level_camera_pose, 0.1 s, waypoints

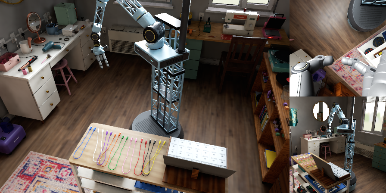R -439 1148 1923, 0 100 0, 54 0 -84, 20, tips 0 -23 158, 30 125 157, 0 20 160, -30 125 157. Base. Camera 1410, 0 63 77, 100 0 0
R390787731500600500554500416020t500500500i500500500m500500500r500500500 B500500500

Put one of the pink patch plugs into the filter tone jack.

R390787731500600500554500416021i500501499m500500499r500501499 B453498545
